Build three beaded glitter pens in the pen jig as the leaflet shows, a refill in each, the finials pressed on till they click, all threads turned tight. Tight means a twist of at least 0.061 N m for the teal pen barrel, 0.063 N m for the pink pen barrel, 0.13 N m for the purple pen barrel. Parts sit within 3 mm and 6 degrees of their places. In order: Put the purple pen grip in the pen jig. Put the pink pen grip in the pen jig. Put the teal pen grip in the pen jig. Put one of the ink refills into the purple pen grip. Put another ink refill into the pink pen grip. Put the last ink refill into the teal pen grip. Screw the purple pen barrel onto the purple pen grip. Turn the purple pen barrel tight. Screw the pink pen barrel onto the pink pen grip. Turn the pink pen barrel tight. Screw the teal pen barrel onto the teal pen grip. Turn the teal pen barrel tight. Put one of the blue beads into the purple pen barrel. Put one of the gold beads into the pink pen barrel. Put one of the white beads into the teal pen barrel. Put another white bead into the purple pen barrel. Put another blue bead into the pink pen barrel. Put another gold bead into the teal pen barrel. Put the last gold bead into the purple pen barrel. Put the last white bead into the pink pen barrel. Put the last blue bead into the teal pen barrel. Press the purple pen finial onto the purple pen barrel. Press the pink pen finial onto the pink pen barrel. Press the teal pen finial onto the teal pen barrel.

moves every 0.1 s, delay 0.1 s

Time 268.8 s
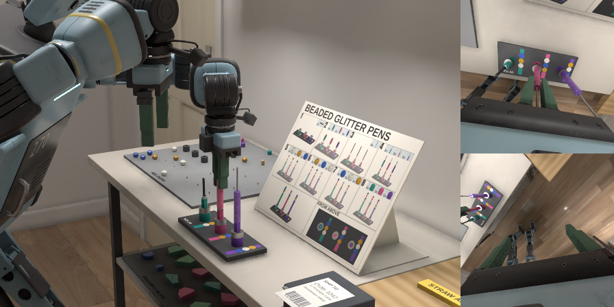C517 R466582546501600500488501401110e415556494 L494633616500600500524500403014e476580691

L500501500500555500500
L500501499500555500500
L500501499500555499500e500499499
L500501499500555499500
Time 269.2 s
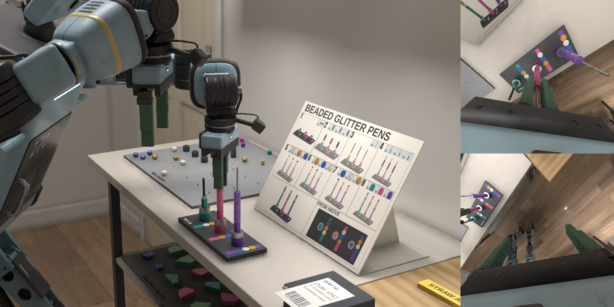C517 R466582546501600500488501401110e415556494 L494633616500600500446500416014e476580691

L500501500500555500500
L500501500500555500500e500499500
L500501500500555499500
L499501500500555499500
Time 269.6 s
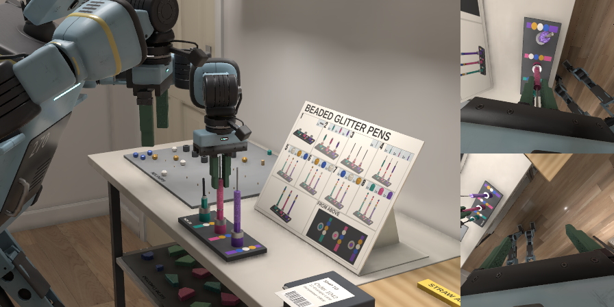C517 R466582546501600500488501401110e415556494 L494633616500600500402500481014e476580691

L499501500500554499500
L500501501500554500500e500498501
L500501501500555500500
L500501501500555499500
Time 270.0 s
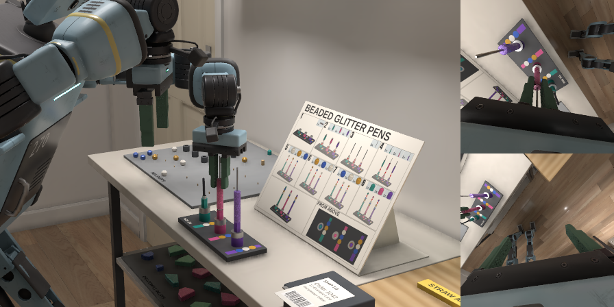C517 R466582546501600500488501401110e415556494 L494633616500600500418500558014e476580691

L500501501500555499500
L500501501500555499500e500498501
L500501501500555499500
L501501501501555499500
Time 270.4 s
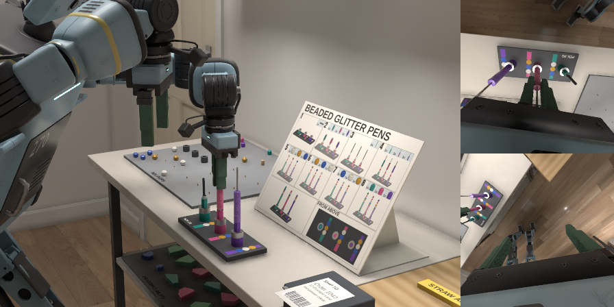C517 R466582546501600501488501401110e415556494 L493633616500600499485501599014e476579692

L501501501501554500500
L500501500500554500500e500498501
L500501500500555500500
L501501501500555499500
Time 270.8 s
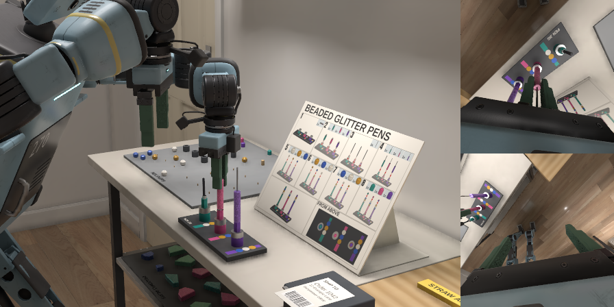C517 R466582546501600500488501401110e415556494 L494633617500600500561500579014e476579691

L501501501500551500500
L501501500500533500500
L500501500
hold
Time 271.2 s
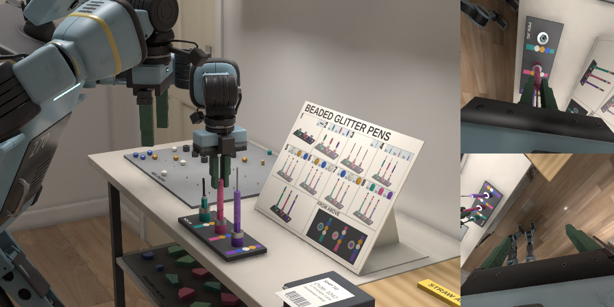C517 R466582546501600500488501401110e415556494 L494633617500600500591500541014e476580692

hold
L500501500500500500511
hold
hold
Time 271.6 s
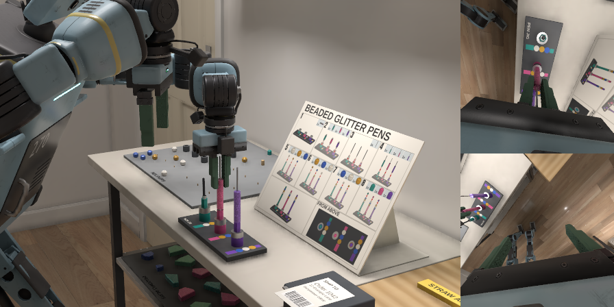C517 R466582546501600500488501401110e415556494 L494634617500600500592500540025e476580692

hold
L500500500500487500500e500496501
L500500500500466500500
L500500500500450500500
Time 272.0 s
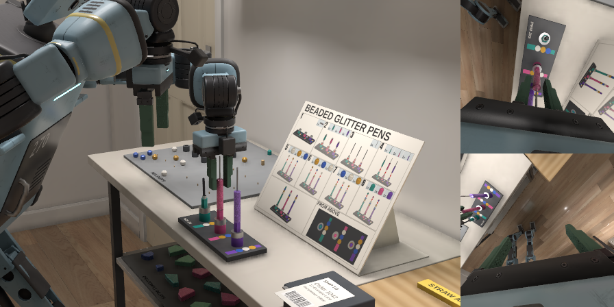C517 R466582546501600500488501401110e415556494 L494634617500600500580500560025e476579692

L500500499500445500500e500500499
L500500500500445501500
L500500500500445501500
L500500500500444500500e500499500
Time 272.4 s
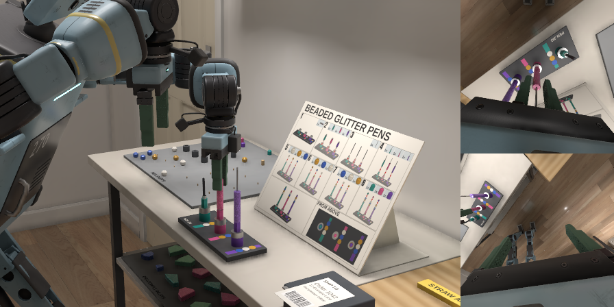C517 R466582546501600500488501401110e415556494 L494634617500600500512500599025e476580692

L500500500500444500500
L500500500500445500500
L500501500500445501500e500500500
L500500499500445501500
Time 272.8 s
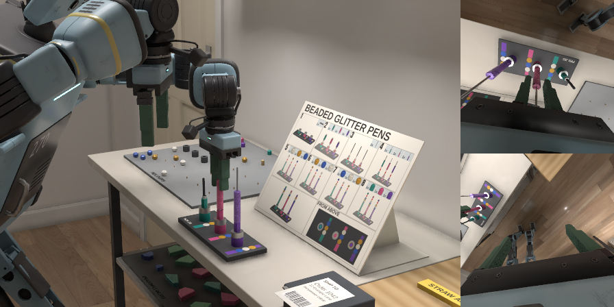C517 R466582546501600500488501401110e415556494 L494634617500600500436500576025e476580692

L500499500500444500500
L500500500500444500500e500500500
L500500500500445501500
L500500500500445501500
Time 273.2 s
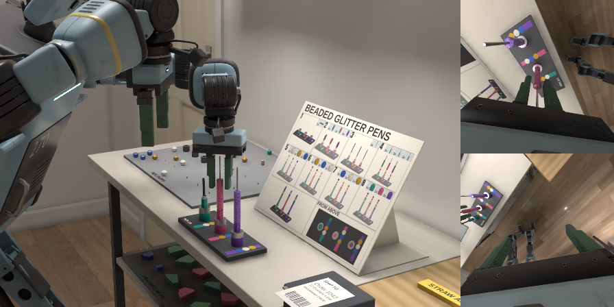C517 R466582546501600500488501401110e415556494 L494633617500600500400500505025e476580692

L500500500500445501500e500499500
L500500499500445500500
L501500500500444500500
L500501500500444501500e500501500
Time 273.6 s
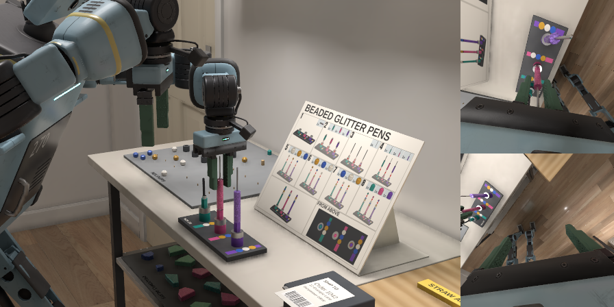C517 R466582546501600500488501401110e415556494 L494634616500600500428500431025e476580691

L500500500500445501500
L500499500500445500500
L500500500500444500500e500500501
L500500500500444500500
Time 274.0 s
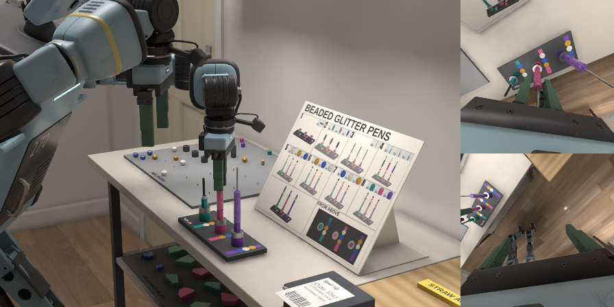C517 R466582546501600500488501401110e415556494 L494634616500600500501500400025e476580691

L500500500500445500500
L500500499500445501500e500500499
L500500499500445501500
L500500500500445500500
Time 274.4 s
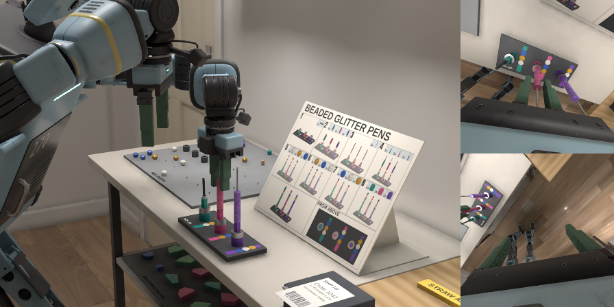C517 R466582546501600500488501401110e415556494 L494634616500600500574500432025e476580691

L500500500500444500500e500500501
L500500500500456500500
L500500500500478500500
L500500500
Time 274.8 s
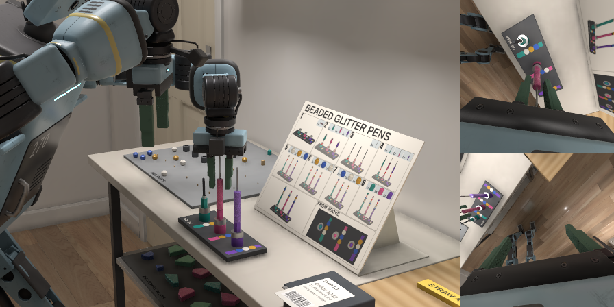C517 R466582546501600500488501401110e415556494 L494634616500600500599500486025e476581691

hold
L500500500500501500485
hold
hold
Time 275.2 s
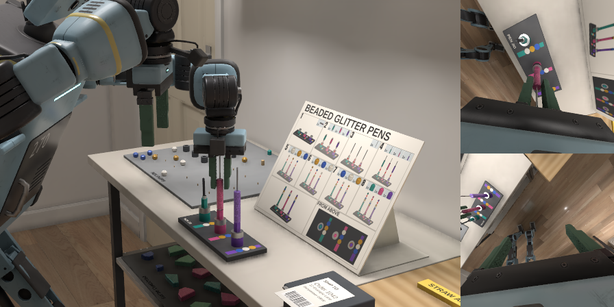C517 R466582546501600500488501401110e415556494 L494634616500600500599500486014e476581691

hold
L500500500500512500500
L500500500500534500496
L500500500500549500500e500498500
